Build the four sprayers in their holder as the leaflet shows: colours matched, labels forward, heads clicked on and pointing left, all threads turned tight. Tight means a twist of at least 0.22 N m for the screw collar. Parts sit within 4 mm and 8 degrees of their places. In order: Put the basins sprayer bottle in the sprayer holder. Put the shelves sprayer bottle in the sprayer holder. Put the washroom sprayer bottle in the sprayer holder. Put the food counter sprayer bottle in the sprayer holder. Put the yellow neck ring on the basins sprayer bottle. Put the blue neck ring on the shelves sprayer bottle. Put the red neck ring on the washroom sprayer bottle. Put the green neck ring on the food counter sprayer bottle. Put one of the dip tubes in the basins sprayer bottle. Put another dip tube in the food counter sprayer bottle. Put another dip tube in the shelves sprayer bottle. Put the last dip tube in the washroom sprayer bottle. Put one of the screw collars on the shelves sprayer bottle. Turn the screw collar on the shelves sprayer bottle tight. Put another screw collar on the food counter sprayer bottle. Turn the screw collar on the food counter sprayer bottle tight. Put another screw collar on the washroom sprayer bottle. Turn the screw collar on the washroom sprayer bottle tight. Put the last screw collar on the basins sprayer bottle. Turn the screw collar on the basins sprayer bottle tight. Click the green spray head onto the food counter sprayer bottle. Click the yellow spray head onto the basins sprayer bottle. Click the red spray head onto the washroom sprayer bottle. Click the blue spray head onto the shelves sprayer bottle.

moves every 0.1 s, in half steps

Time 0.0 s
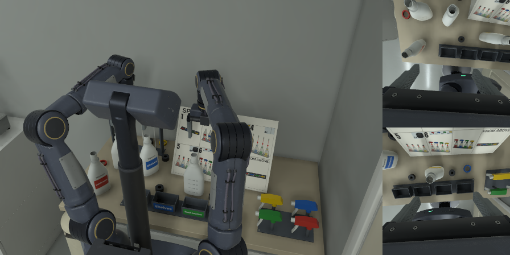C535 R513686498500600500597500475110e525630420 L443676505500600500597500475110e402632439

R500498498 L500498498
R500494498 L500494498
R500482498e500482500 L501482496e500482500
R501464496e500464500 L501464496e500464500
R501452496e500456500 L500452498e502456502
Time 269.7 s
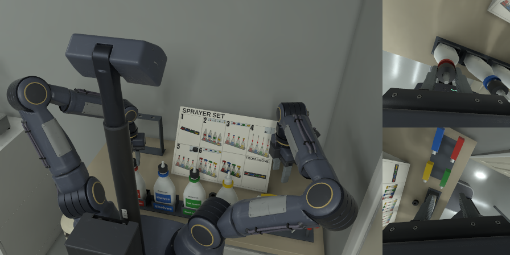C535 R571691456500600500523500403052e574642378 L444712494500600500600500491035e389615454

L498500500500606498500
L498500500500606498500
L498500498500604500500e491506509
L500500498500608500500
L498500498498608500500
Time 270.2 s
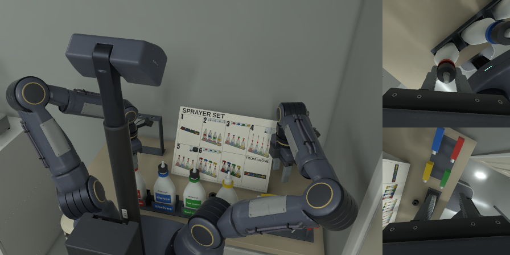C535 R571692456500600500523500403052e574642378 L444712494500600500545501411035e387616456

L498500498498606500500
L498500498500606500500
L498500498500608500500
L498500498498608500500
L496500497498606500500e488510512
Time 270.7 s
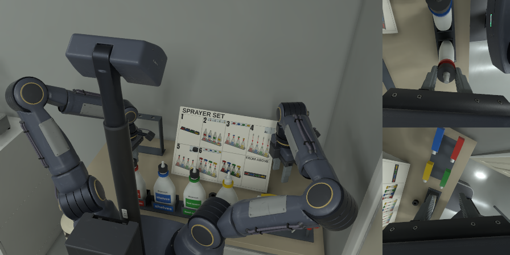C535 R571692456500600500523500403052e574642378 L444712494500600501449501414035e386617457

L496500497500608500500
L498500498500608500500
L498500498500602502500
L498500498500584502500
L496500499498564500500e488512514
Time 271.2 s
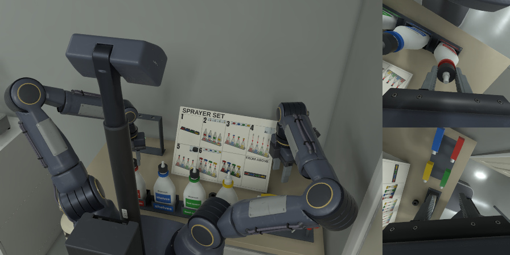C535 R571692456500600500523500403052e574642378 L444713494500600501400500491035e383619460

L496500499500546500500
L498500498500532500500
L498500498500528502500
L498498498500526502500
L498500498500526500500
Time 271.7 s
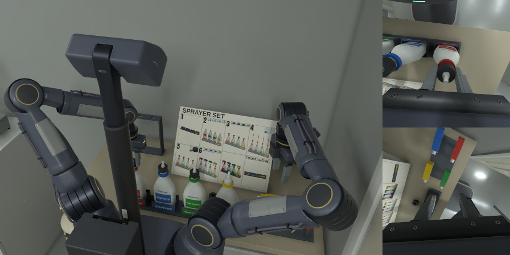C535 R571692456500600500523500403052e574642378 L444713494500600500403500525035e381621462

L498500498500526500500
L498500498500526500500
L498500500500526500500
L498500500500520500500
L498500498500492500500
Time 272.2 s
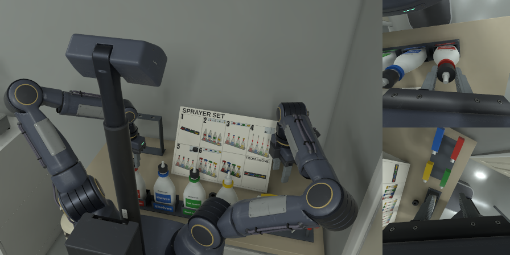C535 R571692456500600500523500403052e574642378 L444713494500600500411500545035e380622463

hold
hold
hold
hold
L498498500500492500500
L498498500500484500500
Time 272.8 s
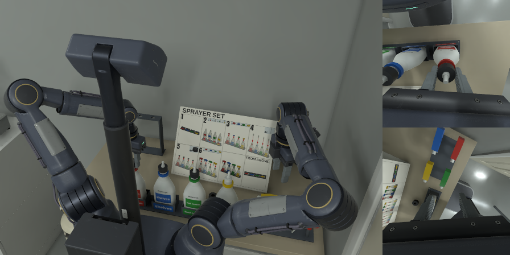C535 R571692456500600500523500403052e574642378 L444713494500600500407500537035e380622463

L498500498502486500500
L498500498
hold
hold
hold
L498500500500500500517
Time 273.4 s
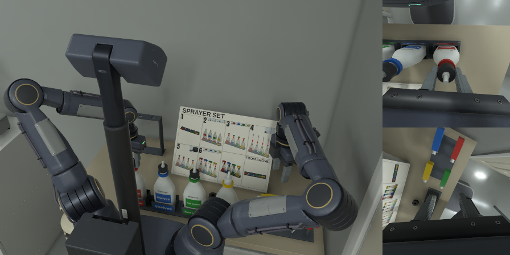C535 R571692456500600500523500403052e574642378 L444713494500600500405500532035e381621462

hold
hold
hold
hold
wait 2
L498498498
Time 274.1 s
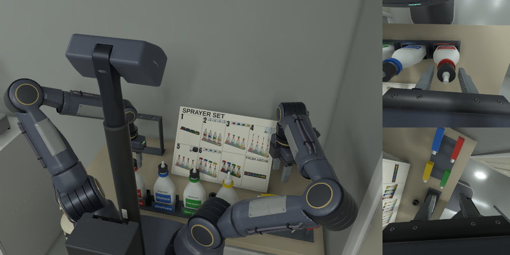C535 R571692456500600500523500403052e574642378 L444713494500600500405500532052e380621462

R500498498 L498496498
R511498494500502500500 L498482498
R528500490500506500500 L500464498
R549500483500510500500e502510488 L500446498
R566498479500512500500e504514486 L504438501500496500500
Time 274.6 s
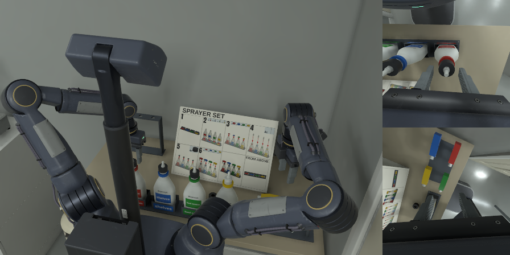C535 R578692454500600500519500402052e574643376 L444705494500600500405500532052e382619456

R572498478500512500500e504512488 L515450508502482500500
R570498480500510498500e503510492 L526468516504468499500
R555498484500508498500e503508494 L539484524504456499500
R534498491500506500500e502504498 L547496527506448501500
R515498496 L551506528508442501500
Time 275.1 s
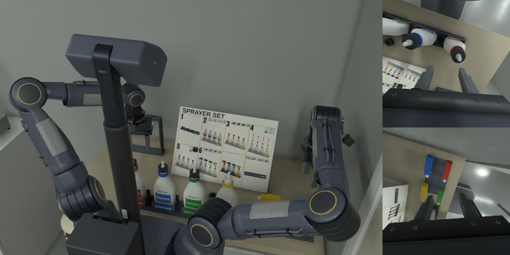C535 R594691450500600500510500401052e575645375 L453698499500600504400500499052e385620464

R502500498500502498500 L551510524508440501500
R498498498 L552516518506440501500
L550522516506442501500
L549526511506442501500
L549530507506440503500
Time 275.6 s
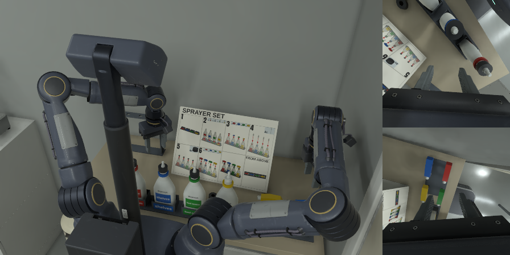C535 R595691450500600500509500400052e575645374 L468703505494600508415500447052e398624480

L550532503506440503500
L551534499506440503500
L551534495504440503500
L552532493503442505500
L552532491503442505500e573526527
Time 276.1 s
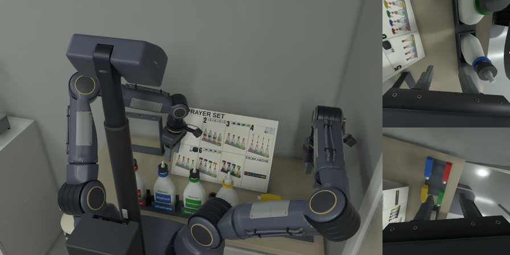C535 R595691450500600500509500400052e575645374 L482712505486599506457500410052e418629489

L554530490503442505500
L554528488501442506500
L557524484501442506500
L559524482501440506500
L557524482499440504500
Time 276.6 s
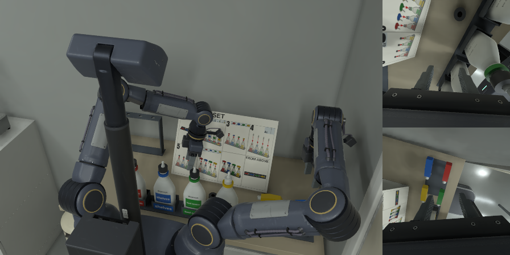C535 R595691450500600500509500400052e575645374 L499720502478598497512500401052e438636492

L553526482500442502500
L553528482500442500500
L551530483500442498500
L547536485503442496500
L541542486505442493500
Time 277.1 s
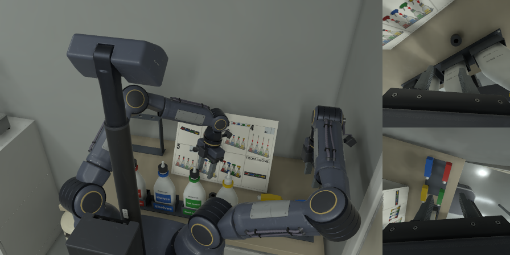C535 R595691450500600500509500400052e575645374 L514729498483597486563500423052e452643492

L534546489509444491500e516512500
L525556492514442490500
L521562495518446488500
L512562498518454490500
L506562499515462492500
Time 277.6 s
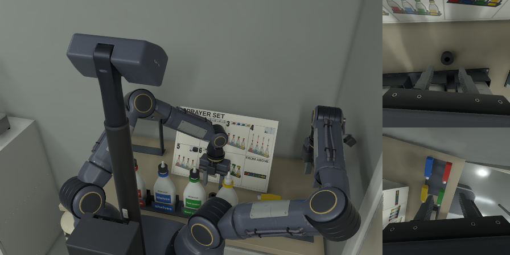C535 R595691449500600500509500400052e575645374 L521745496497600494593501464052e457644490

L500548500511476494500
L498534500507488497500
L498518500504496499500
L498504500
hold
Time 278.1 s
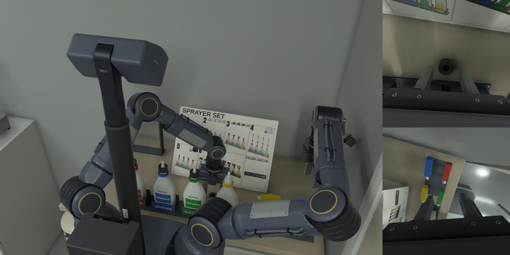C535 R595691450500600500509500400052e575645374 L521753496500600500597500475052e461646488

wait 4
L498496500
hold
hold
hold
L496514497
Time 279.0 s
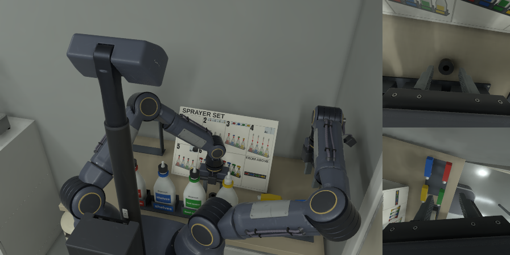C535 R595691450500600500509500400052e575645374 L521753496500600500597500475052e460645488

L496528497
L496530497
L498526500
L498516500
hold
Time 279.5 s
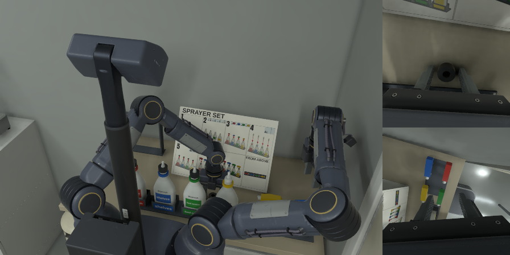C535 R595691450500600500509500400052e575645374 L521760496500600500597500475052e463649489

hold
hold
L498498498500498500460
L498498498500498500460
L498498498500500500460
hold
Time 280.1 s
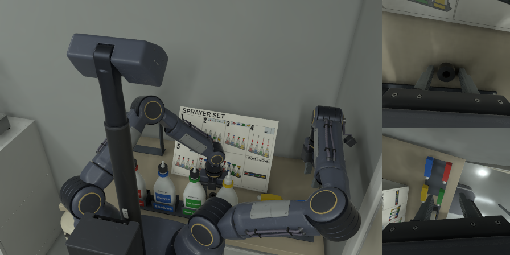C535 R595691450500600500509500400052e575645374 L521760496500600500597500476052e463649489

hold
L498498500500500500462
hold
hold
L496490497
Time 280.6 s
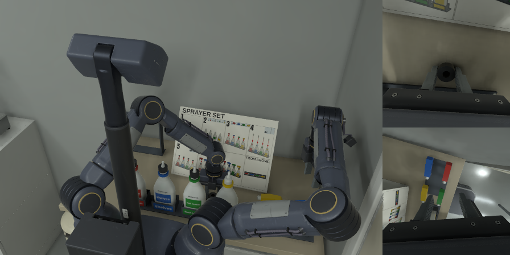C535 R595691450500600500509500400052e575645374 L521760496500600499597500476035e463649489

L496472497
L494446497500496500500
L491420495500492500500e465456489
L493400491500482500500e462448480
L501388490500468500500e470448469
